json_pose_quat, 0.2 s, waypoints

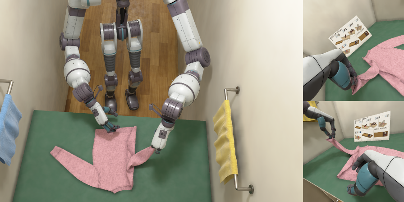R 551 -152 872, 8 68 -73, 99 -12 0, 57, tips 21 19 153, 30 96 155, 6 97 154. L 779 14 995, 0 0 -100, -88 47 0, 0, tips 20 -42 152, 26 -59 154, 7 -57 153. Base. Camera 1182 -267 2385, -42 20 -88, 24 97 11
{"right": {"position": [0.551, -0.152, 0.872], "rotation": [0.244, -0.694, -0.618, -0.278], "gripper": 0.057, "thumb": [0.021, 0.019, 0.153], "index": [0.030, 0.096, 0.155], "middle": [0.006, 0.097, 0.154]}, "left": {"position": [0.779, 0.014, 0.995], "rotation": [0.001, -0.515, 0.857, -0.002], "gripper": 0.000, "thumb": [0.020, -0.042, 0.152], "index": [0.026, -0.059, 0.154], "middle": [0.007, -0.057, 0.153]}, "base": [0.000, 0.000, 0.000]}

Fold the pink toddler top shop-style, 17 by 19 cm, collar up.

{"right": {"position": [0.559, -0.138, 0.871], "rotation": [0.217, -0.714, -0.617, -0.250], "gripper": 0.039, "thumb": [0.021, 0.030, 0.153], "index": [0.030, 0.086, 0.155], "middle": [0.006, 0.087, 0.154]}, "left": {"position": [0.780, 0.015, 0.995], "thumb": [0.024, -0.066, 0.144], "index": [0.029, -0.043, 0.146], "middle": [0.007, -0.052, 0.150]}}
